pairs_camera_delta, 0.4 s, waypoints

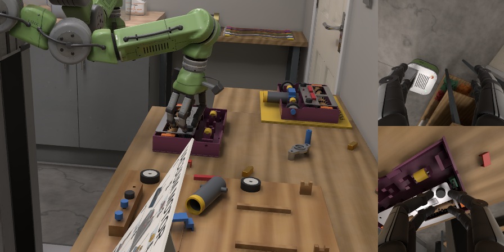R -13 -9 1337, -16 90 41, -54 27 -80, 26, tips 18 -21 146, 18 21 146, -18 21 146, -18 -21 146. L -285 -260 1927, -4 94 35, 95 -7 29, 126, tips 18 74 147, 18 -74 147, -18 -74 147, -18 74 147. Base. Camera 524, 4 -94 -35

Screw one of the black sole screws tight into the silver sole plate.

R: position x=-2 y=+5 z=-13 rotation rx=+2.1 ry=-48.6 rz=-18.3 grip=+1 thumb thumb_x=+0 thumb_y=+0 thumb_z=+0 index index_x=+0 index_y=+0 index_z=+0 middle middle_x=+0 middle_y=+0 middle_z=+0 ring ring_x=+0 ring_y=+0 ring_z=+0 | L: position x=+0 y=+1 z=+0 rotation rx=-0.1 ry=+0.0 rz=+0.0 | base forward=+0 left=+0 turn_left=+0.0
